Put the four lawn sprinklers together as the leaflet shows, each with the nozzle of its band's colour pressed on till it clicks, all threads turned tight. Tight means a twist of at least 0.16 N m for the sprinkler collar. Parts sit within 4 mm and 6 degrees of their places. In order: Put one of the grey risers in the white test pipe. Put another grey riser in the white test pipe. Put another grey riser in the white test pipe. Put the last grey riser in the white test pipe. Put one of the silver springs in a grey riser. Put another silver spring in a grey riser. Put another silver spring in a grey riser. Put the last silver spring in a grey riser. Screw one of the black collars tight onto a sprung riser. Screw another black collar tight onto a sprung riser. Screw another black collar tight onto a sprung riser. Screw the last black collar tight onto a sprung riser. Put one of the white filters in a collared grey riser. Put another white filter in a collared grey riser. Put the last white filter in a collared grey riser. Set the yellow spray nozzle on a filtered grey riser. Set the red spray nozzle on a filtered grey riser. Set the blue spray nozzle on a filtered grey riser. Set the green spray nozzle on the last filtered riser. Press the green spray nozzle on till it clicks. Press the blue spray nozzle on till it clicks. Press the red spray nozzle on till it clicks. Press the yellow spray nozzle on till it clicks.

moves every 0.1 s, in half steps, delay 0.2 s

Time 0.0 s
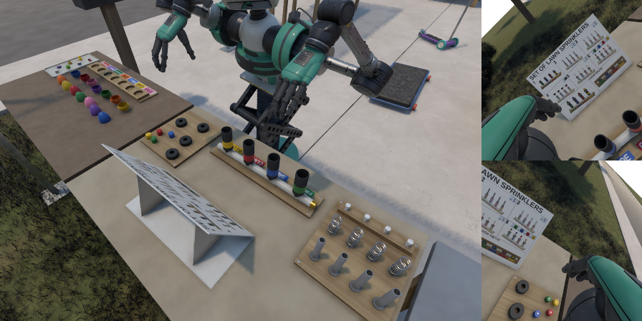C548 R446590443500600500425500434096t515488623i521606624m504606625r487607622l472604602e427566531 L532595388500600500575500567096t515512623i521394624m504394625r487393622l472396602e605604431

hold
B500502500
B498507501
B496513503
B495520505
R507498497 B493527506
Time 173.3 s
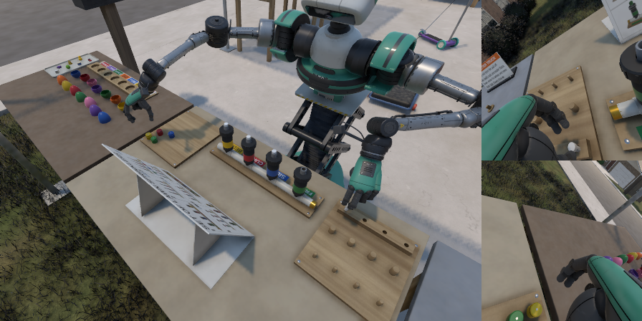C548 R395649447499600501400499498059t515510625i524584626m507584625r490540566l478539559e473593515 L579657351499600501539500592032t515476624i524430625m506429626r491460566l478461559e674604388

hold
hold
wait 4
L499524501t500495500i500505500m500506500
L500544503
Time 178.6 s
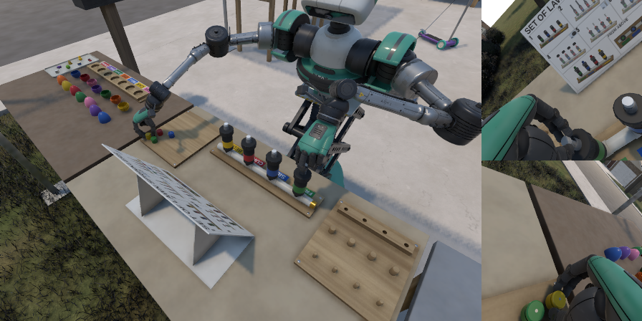C548 R395671448500600501400500498020t515529625i524564626m506564625r490540566l479539559e473602511 L543635366504600499567498574008t516467625i524444626m507444626r490459561l479460555e642605373

Rt501508498i499496499m500499499r500500497l500500498 L501500501
Rm500500499 Lm499505497
R501496501t500507499i500496499r500500497l500500497 Lt499496499m499504498
R501482501t500506499m500498499r500500497 L500500500t500499500i500501500m500501500
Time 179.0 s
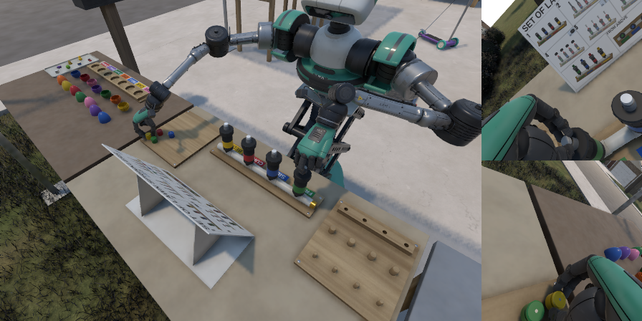C548 R395671448500600501400500498018t515530624i524564626m506563625r490540565l479540558e473602511 L543636366504600499567498574008t516467625i524444626m507444626r490459561l479460555e642605373

R500468500l500501498 L500502500t500501500i500499500m501499501
R500454500 Lt500501500i500498500m501498500
R507446499500498500500r500501499 Lt500502500i500497500m500498500
R531442490500490500500 Lt500502500i500497500m500497500
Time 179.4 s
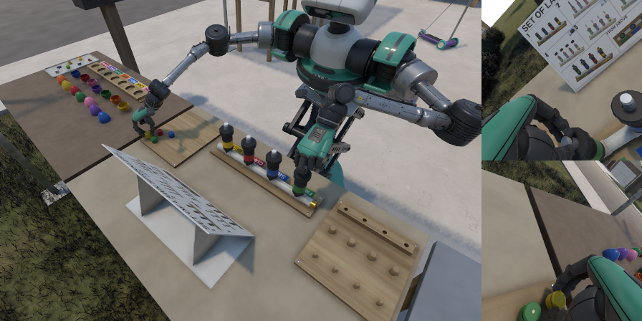C548 R395667448500600501400500498018t514530625i524564625m506563625r490540562l479540556e473599512 L543636366504600499567498574010t516468625i524444626m507443626r490459561l479460555e642605373

R562440481500482500500e500462541 L500494500t500505500i500493500m500493500r500500501l500500501
R586444472500474500500 L500468500t500509499i500488499m500489499r500500502l500500502
R599450468499470499500 L506440497500498500500t500513499i500485499m500485499r500501503l500501503
R606454467500468497500t501507498r500501499l500500499 L532438484500490500500t500514500i500484500m500485500r500501503l501501503
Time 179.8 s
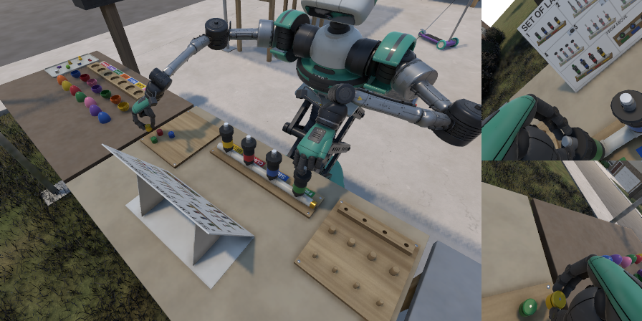C548 R403655445500600501401500489018t514530625i524564625m506563625r490541561l479541555e473593520 L543636366504600499567498574019t515472625i524438626m507437626r490459561l478460555e641604373

R606454467501468499500 L562452470500482500500t500509500r500500502e549480509
R607456466501468499500 L586468455501476501500r500500502e572480518
R609458464500468497500i499496499 L599478448501472501500i500499500l500500501
R609458464500468497500 L602484446500470503500
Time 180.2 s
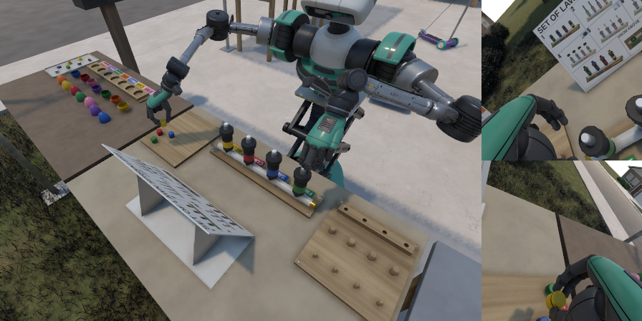C548 R425645439499600501405500468018t515530625i524564625m506563625r490542560l478541555e474590528 L552624362504600499561499580049t515486625i524421625m507421626r490460565l479461558e649600375

R607460466501468499500 L602490446500470500500r500500501
R607460466500468500500 L602490446500472500500
R607460466499468499500 L602492446500472500500
R609462464500468497500e503478489 L604494447500470500500
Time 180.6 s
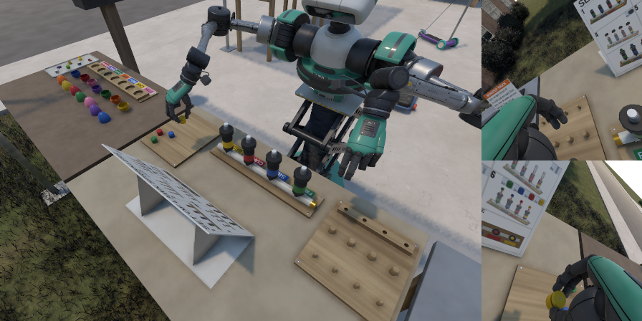C548 R447637432499600502415500447018t515530624i524564625m506563625r490542560l478541554e475587530 L573621351502600500543499590050t515486624i524421625m507421626r490460566l479461559e666599382

R609466464500468497500e503474483 L601496447501470501500
R605474465501468499500 L595500450500472503500
R597484469501472499500 L584504455499476501500
R574496477499478499500 L562504467500482500500
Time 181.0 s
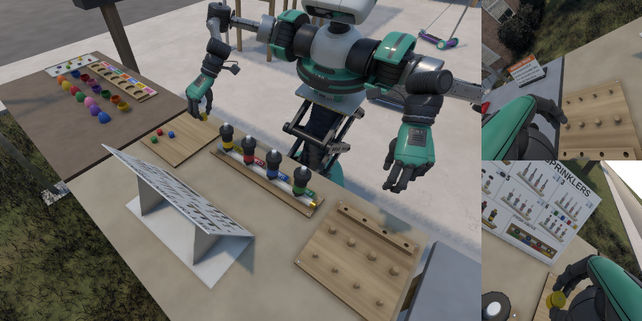C548 R469630425499600501429500429018t515530624i524564625m506563625r490542560l478541554e476582526 L594620340501600501523499597050t515486624i524421625m507421626r490460566l479461559e678598392

R549506485499486499500 L539504480500488500500
R523508492 L517502492
L506500497
hold
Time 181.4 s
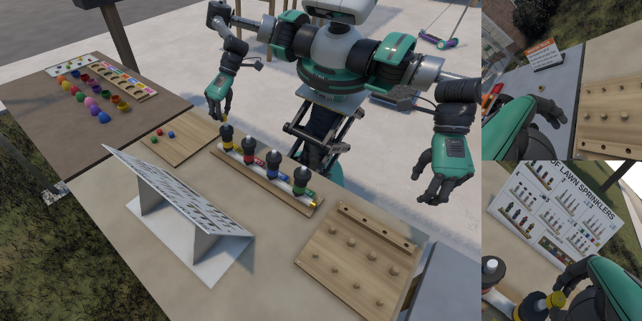C548 R483629421499600501440500420018t515530624i524564625m506563625r490542560l478541554e476582522 L606621334500600501512499599050t515486624i524421625m507421626r490460566l479461559e682598396

hold
R501504501499498501500
R503512503497498503500
R501522504
R500526503t502506499m500497499
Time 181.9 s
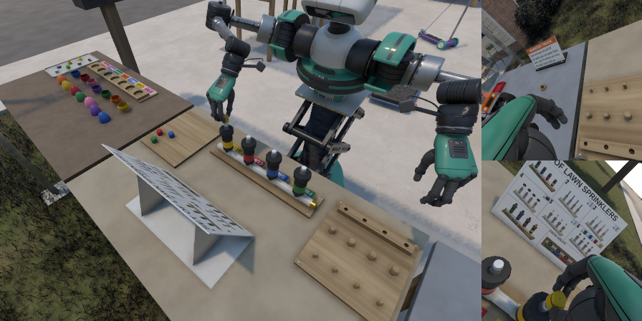C548 R483630421499600500440500420018t515530624i524564625m506563625r490542560l478541554e475582523 L606621334500600500512500599050t515486624i524421625m507421626r490460566l479461559e682598396

R500520500
hold
hold
hold
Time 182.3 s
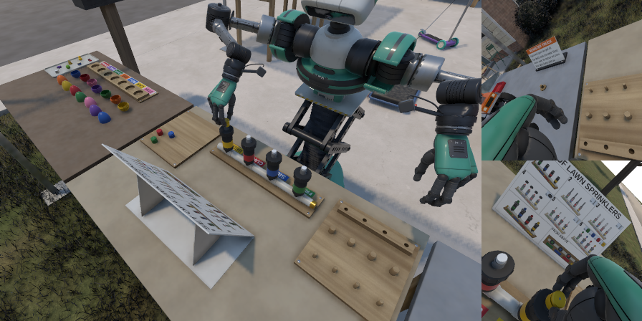C548 R483634421498600500441499420018t516530625i524564625m507563625r490542560l478541554e475584523 L606621334500600500512500599050t515486624i524421625m507421626r490460566l479461559e682598396

R500500500t500503500i500498500m500499500
R500502500t499500500i500499500m500500501
Rt500499500i500501500m500501500
Rt500498500i500502500m500502500
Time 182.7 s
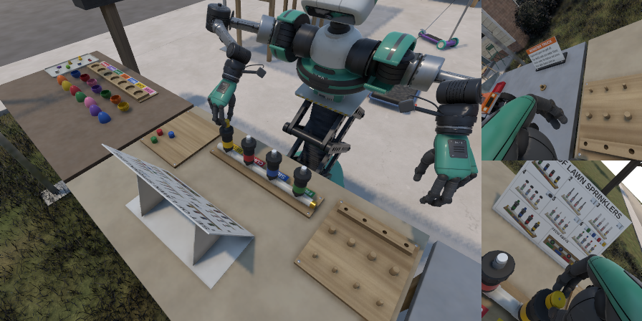C548 R483634421498600500440499420019t515529625i524564626m507563625r490542560l478541554e475584523 L606621334500600500512500599050t515486624i524421625m507421626r490460566l479461559e682598396

Rt500498500i500503500m500503500
R500498500t500497500i500503500m500503500
R500482500t500492500i500508500m500508500r500500502l500500502
R501464501t500491500i500508500m500509500r500498503l501499503
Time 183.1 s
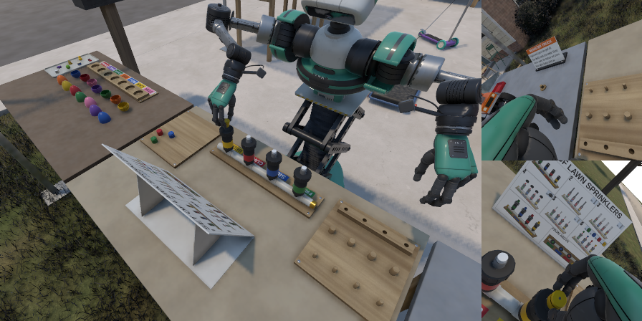C548 R483635421499600500440499420024t515527625i524567626m507566625r490542560l478541554e475584523 L606621334500600500512500599050t515486624i524421625m507421626r490460566l479461559e682598396

R501450501t500494499r500498503l500499504
R494448503i499502500r500499503
R466464513500506500500e503490521
R434486529500512500500r500500502e503502530
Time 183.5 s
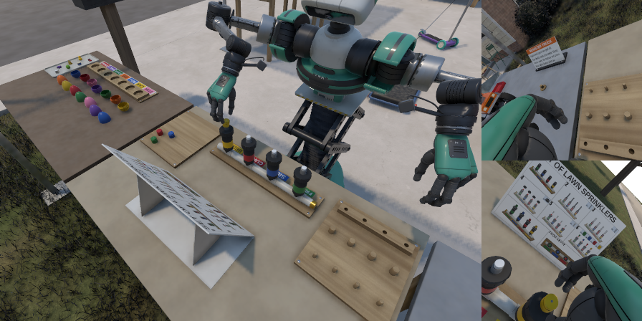C548 R483626421498600500440499420040t515519624i524575626m507575625r490540564l478539558e476581524 L606621334500600500512500599050t515486624i524421625m507421626r490460566l479461559e682598396

R409510541500518500500l501500501e501514542
R401528543500520500500
R401540543500520500500
R404548543500520500500
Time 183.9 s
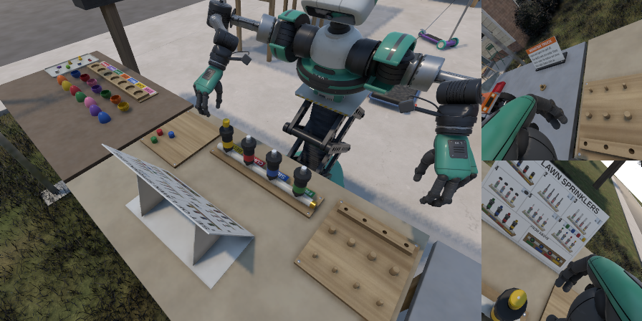C548 R467627428499600500432499427040t515519624i523574626m507575625r490540566l479539559e476583531 L606621334500600500512500599050t515486624i524421625m507421626r490460566l479461559e682598396

R405550542500520500500
R405552542500520500500
R407554541500520500500
R407554541500520500500
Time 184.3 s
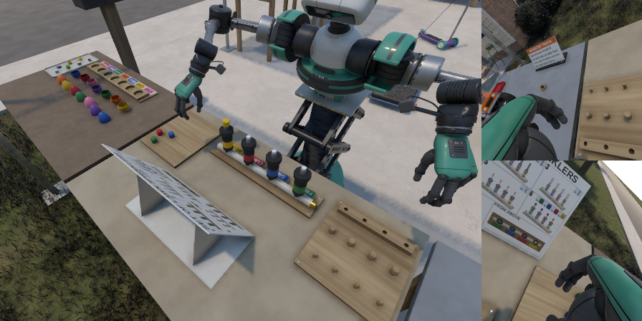C548 R447637436500600500422500437040t515519624i523574626m507575625r490540566l479539559e476589537 L606621334500600500512500599050t515486624i524421625m507421626r490460566l479461559e682598396

R407552541500520500500e499510501
R407554541501520501500
R408554539501520501500
R411558539500520500500
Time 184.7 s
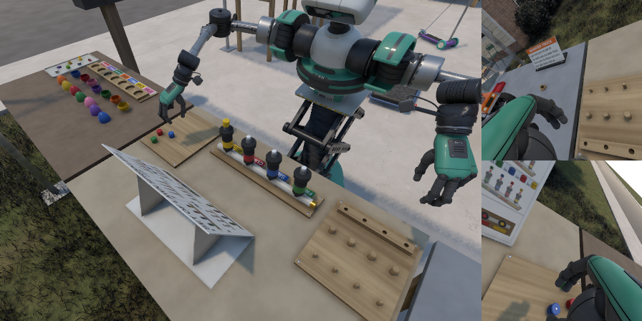C548 R427648444500600500414500449040t515519624i523574626m507575625r490540566l479539559e476592537 L606621334500600500512500599050t515486624i524421625m507421626r490460566l479461559e682598396

R418556535500518500500
R428552531500516500500
R447538522500512503500
R467524514500508503500
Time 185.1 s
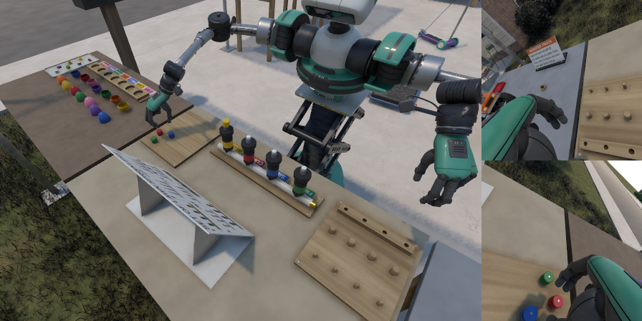C548 R410660452501600501408501460040t515519624i523574626m507575625r490540566l479539559e474596534 L606621334500600500512500599050t515486624i524421625m507421626r490460566l479461559e682598396

R486510505
R496502501500502500500
hold
hold
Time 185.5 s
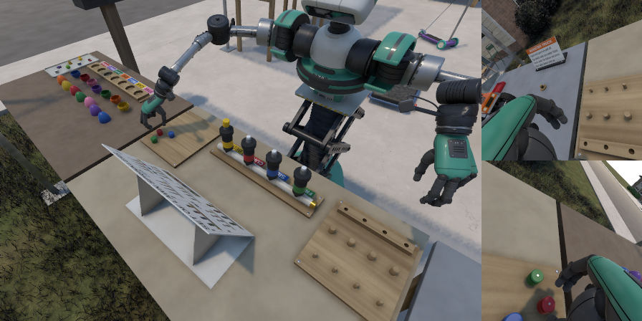C548 R406663453500600501407501464040t515519624i523574626m507575625r490540566l479539559e474597532 L606621334500600500512500599050t515486624i524421625m507421626r490460566l479461559e682598396

R501514499t500502500i500496500m500497500
R504528499t500505500i500494500m500495500
R503536500i500494500m500495500
R500534500t500504500i500493500m500495500
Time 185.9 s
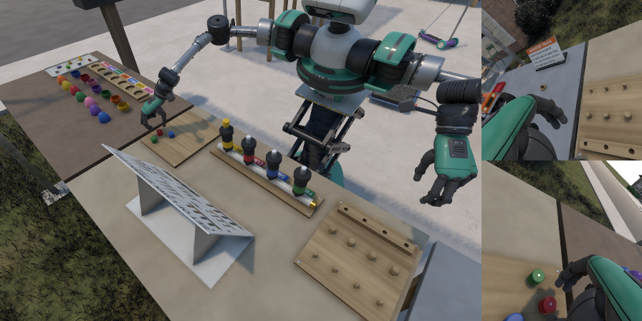C548 R406666453500600501407501464036t515521624i523571626m507572625r490540566l479539559e474598531 L606621334500600500512500599050t515486624i524421625m507421626r490460566l479461559e682598396

R500522500t500503500i500493500m500495500
Rt500503500i500493500m500495500
Rt500504500i500493499m500495500
Rt500504500i500493499m500495500
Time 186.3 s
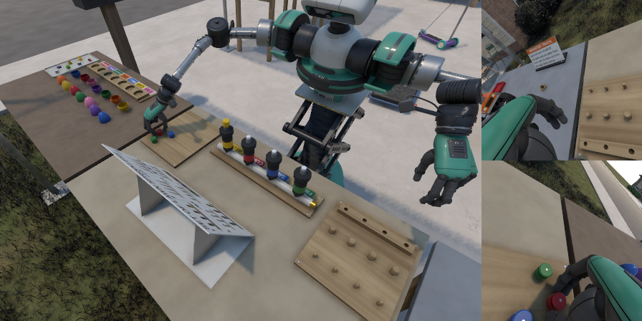C548 R406671453500600501407501464024t515525624i523563626m507566625r490540566l479539559e474599530 L606621334500600500512500599050t515486624i524421625m507421626r490460566l479461559e682598396

Rt500499500i500498500m500494500
Rt500499500m500494500
R501498501t500503499i500498499m500499499
R501484501t500509499i499496499m500499499r500501499l500500499
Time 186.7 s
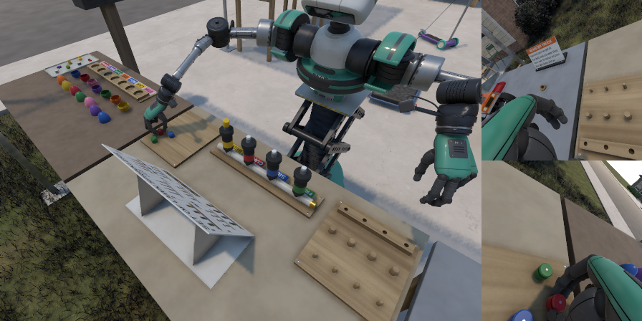C548 R406671453500600501407501464020t515524625i524560626m507560626r490540566l479539559e474599530 L606621334500600500512500599050t515486624i524421625m507421626r490460566l479461559e682598396

R504468499t500508499m500500499r500500498l500500497
R526448487499494501500r500500497
R553436472500488500500m499498499r500500497e504474516
R575434460500482500500t501505499l500500498
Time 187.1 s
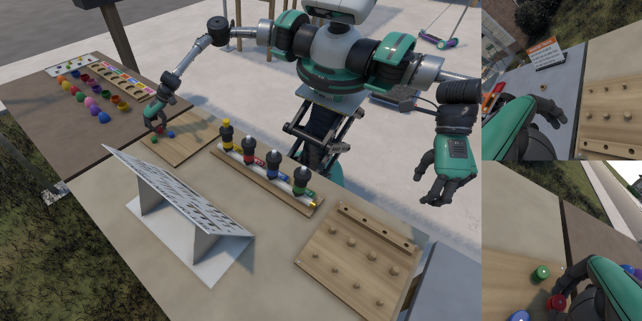C548 R408665452500600501407500463019t515527625i524559626m507562626r490540564l479540557e474598532 L606621334500600500512500599050t515486624i524421625m507421626r490460566l479461559e682598396

R586436455500480500500
R591440454500478500500t501506499r499501498
R591440454501478499500l500501499
R591440454501478499500
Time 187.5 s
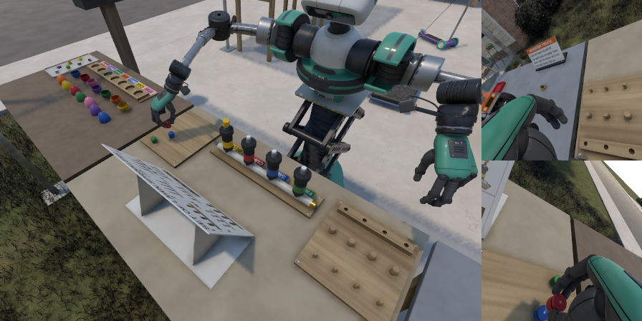C548 R425652444499600500413499451019t515527625i523559626m506561625r490540561l479540555e475594536 L606621334500600501512499599050t515486624i524421625m507421626r490460566l479461559e682598396

R592440452501478499500
R592440452500478500500e499474484
R591440451499478499500e502472482
R592442452500478497500e501470475
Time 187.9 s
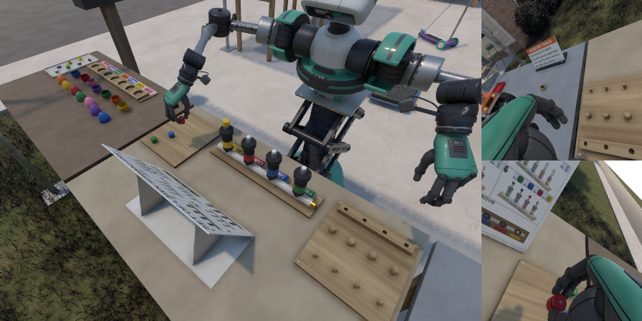C548 R444639434499600501422500438019t515527625i523559626m506561625r490541560l478541555e475590534 L606621334500600500512500599050t515486624i524421625m507421626r490460566l479461559e682598396

R592442449501478499500 L500500500
R592442449500478500500
R592448449499478499500
R595462447499478499500
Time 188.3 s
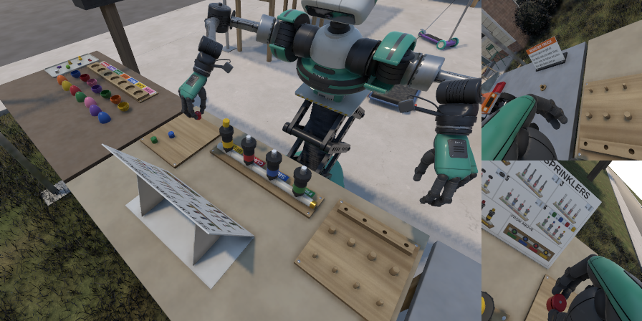C548 R463628424499600501432500426019t515527625i523559626m506561625r490541560l478541555e475583528 L606621334500600500512500599050t515486624i524421625m507421626r490460566l479461559e682598396

R598480444500478500500e505474446
R601500444500478500500e508474441
R601512444499480499500
R597522448499480499500
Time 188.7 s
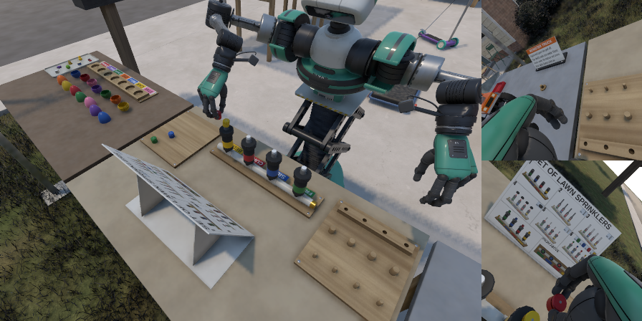C548 R483623413499600501445500417019t515527625i523559626m506561625r490541560l478541555e477578517 L606621334500600500512500599050t515486624i524421625m507421626r490460566l479461559e682598396

R587528452500480500500
R566524463500484500500
R545516475499490499500
R523508489
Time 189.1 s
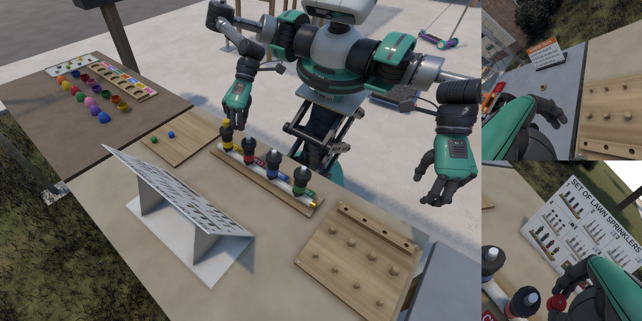C548 R501628404499600501456500410019t515527625i523559626m506561625r490541560l478541555e478577505 L606621334500600500512500599050t515486624i524421625m507421626r490460566l479461559e682598396

hold
hold
R499500501
hold
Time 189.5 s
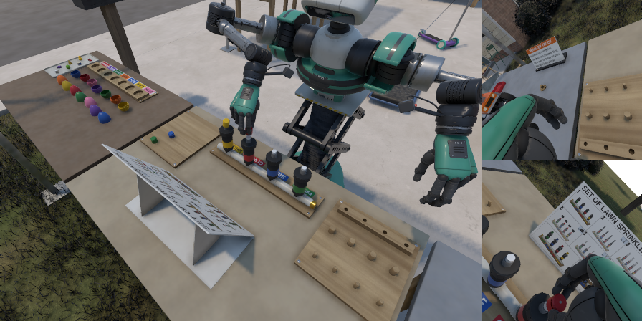C548 R504629402499600500458500409019t515527625i523559626m506561625r490541560l478541555e479578503 L606621334500600500512500599050t515486624i524421625m507421626r490460566l479461559e682598396

hold
hold
R499500501t499506498i500496498
hold
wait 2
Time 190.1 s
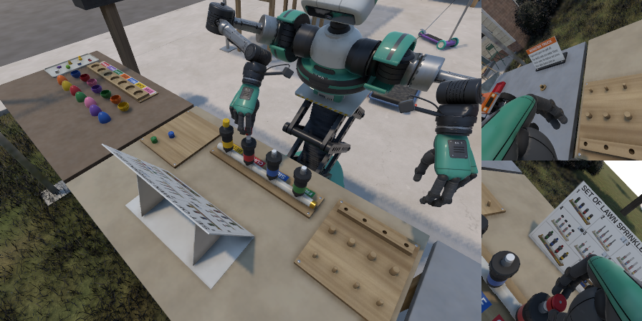C548 R503629403499600500458500409018t514527624i524559625m506562625r490541560l478541555e479578503 L606621334500600500512500599050t515486624i524421625m507421626r490460566l479461559e682598396

hold
R500506497501500501500t502506499
R502512496501500504500
R502522496
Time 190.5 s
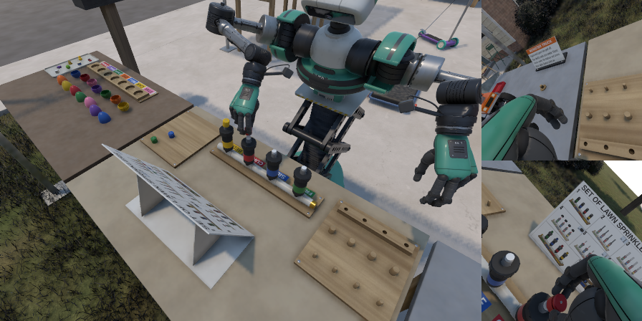C548 R503629402499600500458500409018t514527624i524559625m506562625r490541560l478541555e479578503 L606621334500600500512500599050t515486624i524421625m507421626r490460566l479461559e682598396

R501528499
R501520501
R501508501
hold
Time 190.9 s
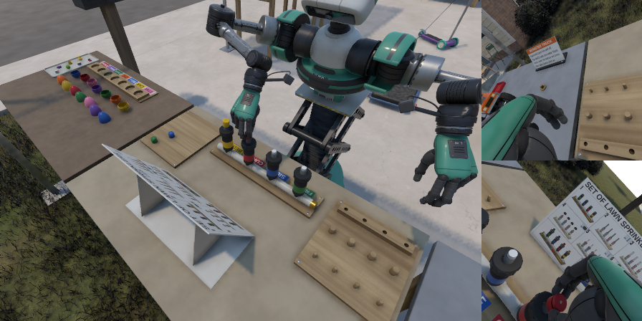C548 R504634402497600501458500409018t514527624i524559625m506562625r490541560l478541555e479579501 L606621334500600500512500599050t515486624i524421625m507421626r490460566l479461559e682598396

hold
hold
R500502500t500503500i499498500m500499500
Rt501500500i500500501m500500501
R500502500t500499500i500501500m500501500
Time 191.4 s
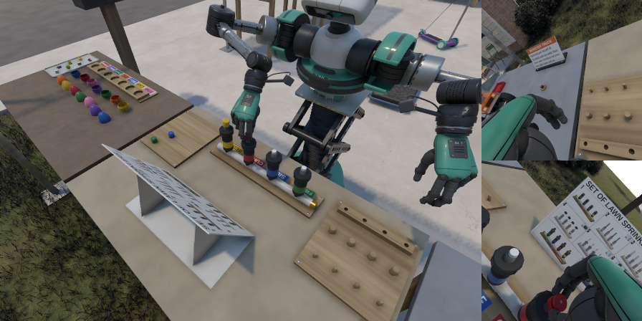C548 R504634402497600501458499409018t514527624i524559625m506561625r490541560l478541555e479579501 L606621334500600500512500599050t515486624i524421625m507421626r490460566l479461559e682598396

Rt500498500i500502500m500502500
Rt500498500i500503499m500503499
R499498501t500497500i500503500m500503500
R500482500t500492500i500512500m500510500r500500502l500500502
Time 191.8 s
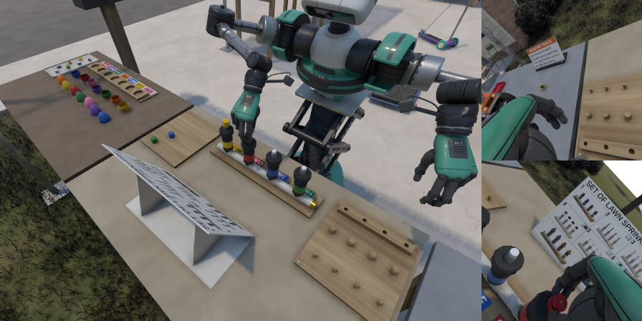C548 R504635402497600501458500409022t514525624i524560626m506563626r490541560l478541555e479580501 L606621334500600500512500599050t515486624i524421625m507421626r490460566l479461559e682598396

R500464500i500513500m500510500l501499503
R500450500t501496500l501498503
R496448504t501500500r500500502l501499503e505480509
R468458519500506500500r500500502l500500502e500482527
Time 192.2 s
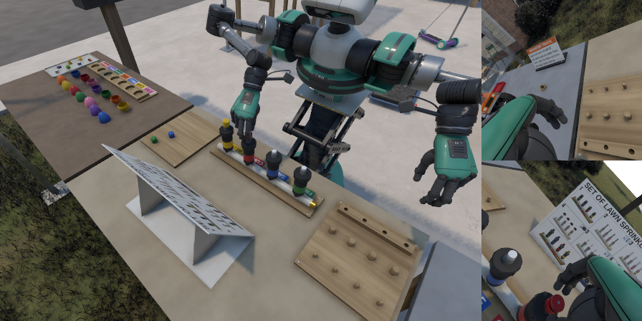C548 R503630402498600500458499409040t514518624i524572625m506573625r490541562l479540557e479578502 L606621334500600500512500599050t515486624i524421625m507421626r490460566l479461559e682598396

R436474537500514500500t500501500r500500502
R410488551500518500500r500500502l500500501
R402502559501520499500
R397506560500522500500r500499501
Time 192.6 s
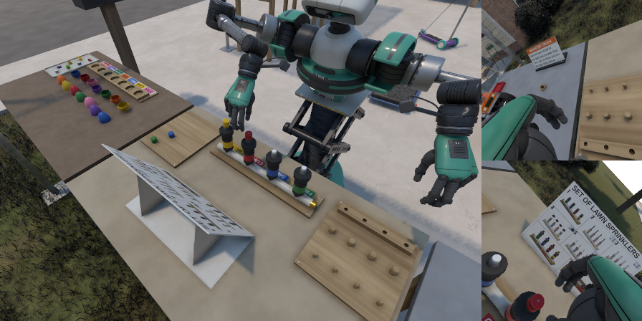C548 R495622407498600500452499412041t515519624i524575625m506575625r490541565l478539559e478576510 L606621334500600501512499599050t515486624i524421625m507421626r490460566l479461559e682598396

R399508559500522500500
R400518557500522500500
R402530556500524500500e498522551
R408546553500524500500e500520544
